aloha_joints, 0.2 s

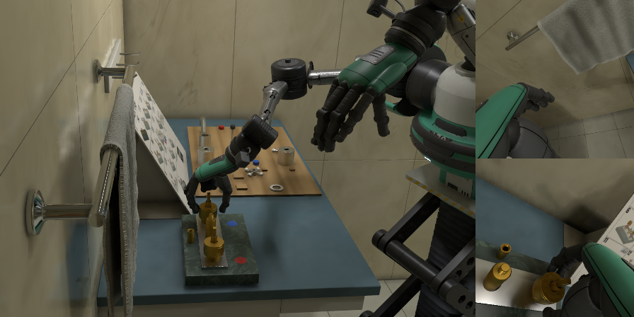R joints 89 45 -90 97 45 -85 94, 593 -215 71, 0 0 -100, 80 -60 0, 45, tips 8 17 123, 26 75 125, 8 79 126, -10 42 57, -22 41 52. L joints 99 40 -45 93 62 -108 37, 561 206 402, 0 0 -100, -100 0 0, 96, tips 15 12 123, 21 -106 124, 4 -106 125, -13 -107 122, -28 -104 102. Torso joints 212. Base. Camera 1052 781 669, -43 -81 -39, -89 45 5
[1.733, 0.695, -0.794, 1.617, 1.080, -1.884, 0.649, 1.00, 0.015, 0.012, 0.123, 0.021, -0.106, 0.124, 0.004, -0.106, 0.125, -0.013, -0.107, 0.122, -0.028, -0.104, 0.102, 1.553, 0.779, -1.567, 1.694, 0.780, -1.491, 1.633, 0.47, 0.008, 0.017, 0.123, 0.026, 0.075, 0.125, 0.008, 0.079, 0.126, -0.010, 0.042, 0.057, -0.022, 0.041, 0.052, 0.212, 0.000, 0.000, 0.000]

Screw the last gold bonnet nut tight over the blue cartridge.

[1.733, 0.695, -0.794, 1.617, 1.080, -1.884, 0.649, 1.00, 0.015, 0.012, 0.123, 0.021, -0.106, 0.124, 0.004, -0.106, 0.125, -0.013, -0.107, 0.122, -0.028, -0.104, 0.102, 1.554, 0.777, -1.567, 1.693, 0.780, -1.493, 1.633, 0.53, 0.014, 0.014, 0.124, 0.024, 0.079, 0.125, 0.007, 0.079, 0.126, -0.010, 0.040, 0.064, -0.021, 0.039, 0.057, 0.212, 0.000, 0.000, 0.000]
